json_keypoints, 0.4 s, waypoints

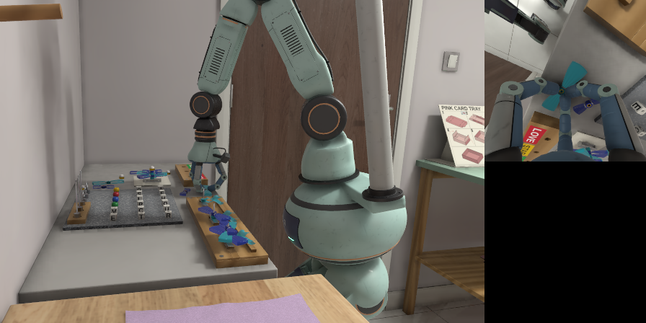R 272 -89 5, 1 0 -100, 99 10 1, 7, tips 0 -19 132, 7 4 133, -7 4 133. Base. Camera 333 1022 314, -15 -97 -19, -99 14 4
{"arm": {"points": [271.3, -88.3, 125.4, 258.5, -89.9, 5.3, 285.6, -87.1, 5.4], "thumb": [0.0, -18.8, 132.4], "index": [6.9, 4.4, 132.8], "middle": [-6.9, 4.0, 132.8]}, "base": [0.0, 0.0, 0.000]}

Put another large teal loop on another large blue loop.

{"arm": {"points": [273.2, -74.0, 183.2, 263.8, -75.0, 63.2, 283.7, -73.7, 63.3], "thumb": [0.0, -17.8, 132.0], "index": [5.4, 3.0, 131.3], "middle": [-5.6, 3.0, 131.4]}, "base": [-0.2, 0.0, 0.000]}
